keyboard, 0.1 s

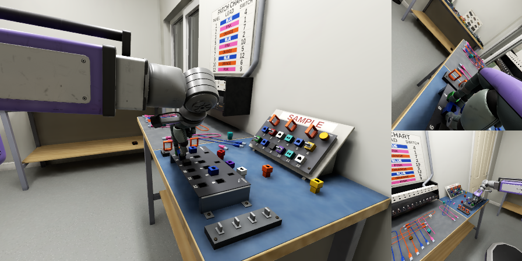R -39 208 492, 5 98 21, -39 -17 91, 14, tips 15 33 122, 24 62 123, 7 62 122, -8 29 64, -17 31 57. Base. Camera 285, 0 29 96, 100 -2 0

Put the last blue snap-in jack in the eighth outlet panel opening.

> d1 f2 w2 k3 j1 x14
